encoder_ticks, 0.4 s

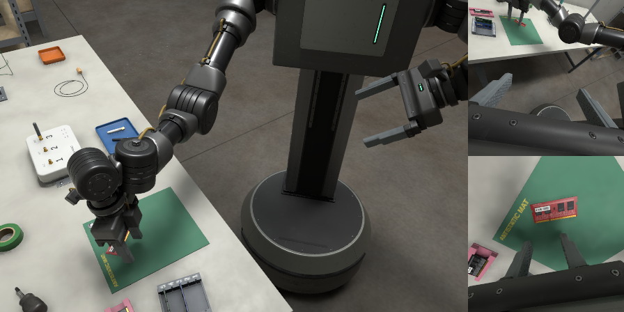R joints 60 9 2 45 35 -110 -139, 689 -377 30, -1 16 -99, -99 -11 -1, 48. L joints 78 38 -53 122 -65 13 -75, 454 50 263, 0 -82 -57, -96 -16 22, 110. Torso joints 665. Camera 1099 -68 708, -72 -16 -67, -22 98 0
2725,2152,2074,2559,2449,792,462,48,2938,2483,1448,3434,1311,2198,1198,110,665

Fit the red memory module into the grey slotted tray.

2769,2186,2225,2465,2408,787,426,79,2937,2483,1448,3433,1311,2198,1197,110,665
